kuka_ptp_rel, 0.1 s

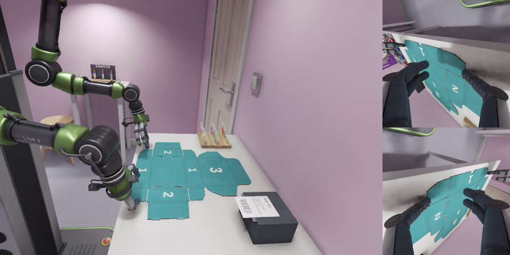R joints 9 -23 107 5 -67 -101, 365 -160 860, 22 67 -71, -20 75 64, 62, tips 0 -39 145, 12 40 147, -12 40 147. L joints 4 -24 107 3 -66 -95, 363 140 860, 23 -67 -71, 19 75 -64, 63, tips 0 39 145, 12 -41 147, -12 -41 147. Torso joints 757. Base. Camera 455 -700 1304, 12 91 -39, 99 -10 7

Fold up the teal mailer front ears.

R: PTP_REL {A1 -0.63, A2 -0.06, A3 0.36, A4 -0.21, A5 -0.27, A6 0.71}
R: GRIP(66.9)
R: SET_thumb({thumb_x 0.0, thumb_y -1.2, thumb_z 0.6})
L: PTP_REL {A1 -0.67, A2 0.00, A3 0.32, A4 -0.23, A5 -0.31, A6 0.75}
L: GRIP(67.0)
L: SET_thumb({thumb_x 0.0, thumb_y 1.1, thumb_z 0.7})
